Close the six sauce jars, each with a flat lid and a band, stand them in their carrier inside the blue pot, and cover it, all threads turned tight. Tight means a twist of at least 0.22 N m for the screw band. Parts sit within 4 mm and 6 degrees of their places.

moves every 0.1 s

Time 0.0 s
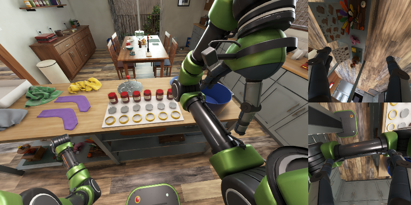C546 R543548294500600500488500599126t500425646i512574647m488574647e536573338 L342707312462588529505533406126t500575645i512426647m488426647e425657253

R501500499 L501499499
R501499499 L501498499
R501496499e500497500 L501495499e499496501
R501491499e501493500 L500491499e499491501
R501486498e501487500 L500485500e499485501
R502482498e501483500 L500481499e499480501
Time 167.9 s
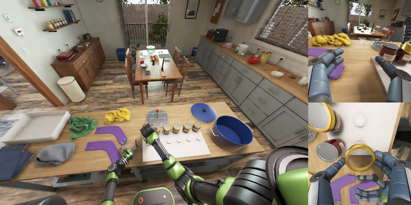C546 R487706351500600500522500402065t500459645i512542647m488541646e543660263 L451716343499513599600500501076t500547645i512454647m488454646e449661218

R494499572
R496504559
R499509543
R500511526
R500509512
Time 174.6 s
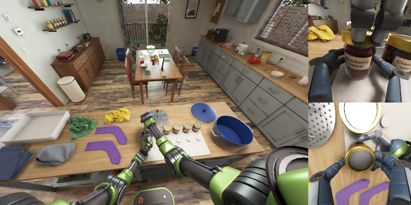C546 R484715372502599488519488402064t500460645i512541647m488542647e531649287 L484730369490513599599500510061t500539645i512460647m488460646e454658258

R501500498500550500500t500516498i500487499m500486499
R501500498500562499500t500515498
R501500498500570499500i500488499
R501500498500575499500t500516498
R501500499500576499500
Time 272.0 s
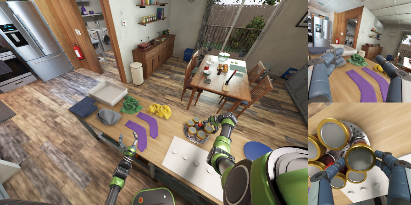C546 R624710371501600499567499426064t500460645i512542647m488541647e585646288 L452682339474484595596489525076t500547645i512454647m488453647e443657203

R499515498
R500513499
R499510499
R499505499
hold
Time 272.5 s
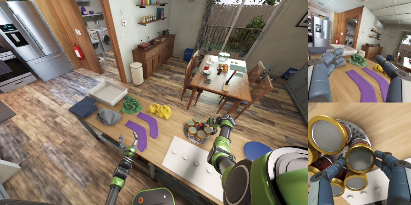C546 R625716370501600499567499426064t500460645i512542647m488541647e586646289 L452682339474484595596489525076t500547645i512454647m488453647e443657203

hold
R499498498
hold
hold
R499498499t500508499i500494499m500494499
R499497499t500501500i500500501m500500501
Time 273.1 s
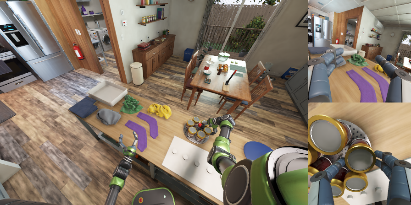C546 R625717370501600499567499426065t500460645i512542647m488541647e586646289 L452682339474484595596489525076t500547645i512454647m488453647e443657203

R499495499t500498500i500502500m500502500
R499492499t500497500i500502500m500502500
R499485498t500496500i500503500m500503500
R499479498500501500500t500494500i500504500m500504500
R499472499500505500500t500496500i500502500m500503500
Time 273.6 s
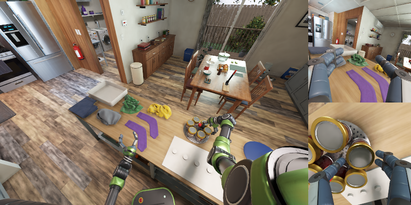C546 R625713371501600499567499426073t500455645i512546647m488545647e586646289 L452682339474483595596489525076t500547645i512454647m488453647e443657203

R497469500500510500500
R489466505500521500500
R478466511501532500500
R464474520501540500500
R454487526501543500500
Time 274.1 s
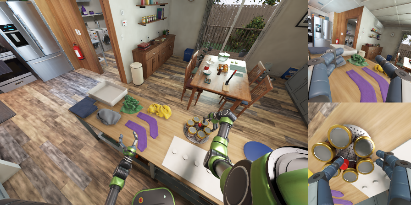C546 R621701373501600499546499411076t500453645i512547647m488547647e579650285 L452682339474483595596489525076t500547645i512454647m488453647e443657203

R459500524501537500500
R470508517502529500500
R484509509502517500500
R493507503
R498503500500503500500
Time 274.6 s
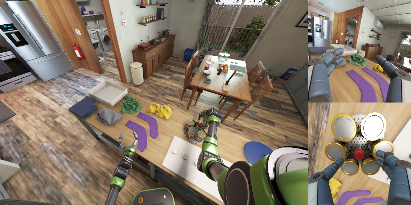C546 R608702380500600500505500400076t500453645i512547647m488547647e573652284 L452682339474484595596489525076t500547645i512454647m488453647e443657203

hold
hold
R499499499
hold
hold
hold
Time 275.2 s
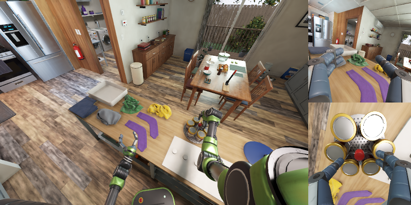C546 R608703381500600500503500400076t500453645i512547647m488547647e572652285 L452682339474484595596489525076t500547645i512454647m488453647e443657203

R499502499501500501500t500504500i500496500m500497500
R499505499501499501500t500512500i500489500m500489500
R499508499t500512500i500488500
R499509500t500512500i500488500m500489500
R499509500500500500500t500511500i500488500m500488500
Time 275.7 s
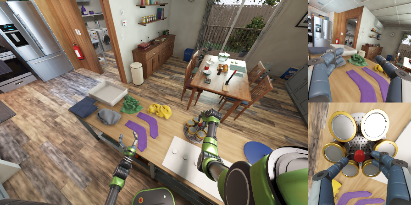C546 R608706381500600501504501400051t500466646i512534647m488535647e573652284 L452682339474483595596489525076t500547645i512454647m488453647e443657203

R498509500t500504499i500497499m500496499
R499509500t500513497i500490498m500489498
R499509499t500502499i500498499m500497499
R499508499t500511497i500490498m500490498
R499508499t500497502i500499501m500500501
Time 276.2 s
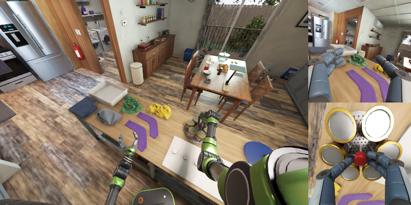C546 R608710381499600500504500400029t500478643i512524645m488524645e573652285 L452682339474483595596489525076t500547645i512454647m488453647e443657203

R499509499t500505500i500495500m500495500
R499509499t500495502i500503501m500503501
R500509499
R500509499
R500509499
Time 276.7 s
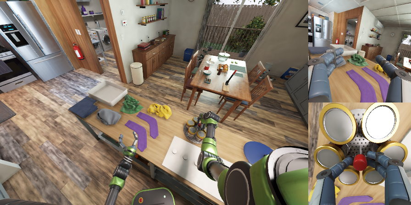C546 R608714381499600500504500400035t500474645i512526646m488526646e573652285 L452682339474483595596489525076t500547645i512454647m488453647e443657203

R500508499
hold
R499502499
hold
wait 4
R500500499
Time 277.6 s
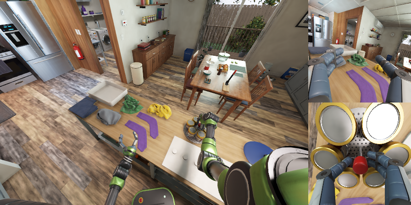C546 R608716381499600500504500400035t500473645i512526646m488526646e573652285 L452682339474483595596489525076t500547645i512454647m488453647e443657203

hold
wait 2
Rt500504500i500497500m500496500
Ri500496500m500495500
Rt500504500
Rt500504500i500496500m500495500
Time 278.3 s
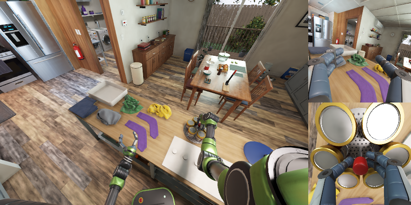C546 R608716381499600500504500400029t500477645i512523646m488523646e573652285 L452682339474483595596489525076t500547645i512454647m488453647e443657203

Rt500504500i500496500m500495500
Rt500504500i500496500
Rt500504500i500496500m500495500
Rt500504500i500496500m500495500
Rt500504500i500496500
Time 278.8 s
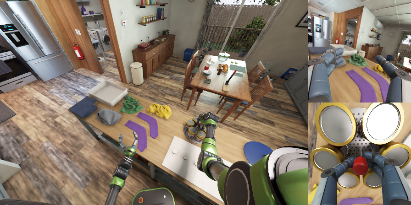C546 R608716381499600500504500400016t500483645i512517646m488516646e573652285 L452682339474483595596489525076t500547645i512454647m488453647e443657203

Rt500504500i500496500m500495500
Rt500504500i500496500m500495500
Rt500504500i500496500m500495500
Rt500502500i500496500m500495500
Rt500499500i500496500m500495500
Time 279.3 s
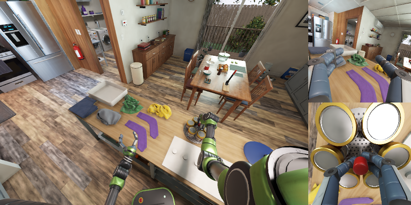C546 R608716381499600500504500400006t500487646i512512646m488509647e573652285 L452682339474483595596489525076t500547645i512454647m488453647e443657203

Ri500496500m500495500
Ri500496500
Ri500496500
Ri500495500
Rt500505498i500497498m500496498
Rt500512495i500493496m500491496
Rt500513494i500492495m500490495
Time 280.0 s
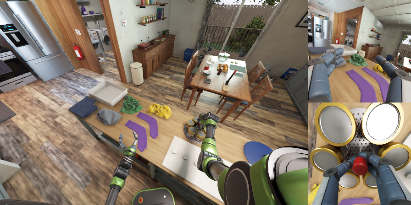C546 R608716381499600500504500400000t500488645i512506646m488503646e573652285 L452682339474483595596489525076t500547645i512454647m488453647e443657203

Rt500514494i500490495m500490495
R499497499t500515493i500489495m500489494
Rt500515493i500488495m500488494
hold
Rt500515493
Ri500490495
R499493498t500518490i500488494m500485492
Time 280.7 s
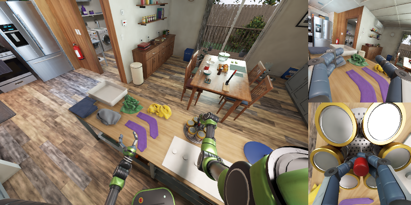C546 R608717381500600500504500400000t500491643i512503644m488501645e572652285 L452682339474484595596489525076t500547645i512454647m488453647e443657203

R499488498t500521489i500486493m500483491
R499480498t500518490i500489494m500485492
R499470499t500521488i500487493m500484491
R499456497t500522487i500485491m500483490
R499443494
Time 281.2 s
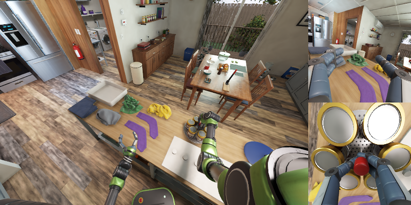C546 R607711379499600500504500400000t500492643i512503644m488500644e571652282 L451681338474484595596489525076t500547645i512454647m488453647e442657201

R499430482
R500434467500499500500
R501440454500498500500
R500465444500497500500
R500473440
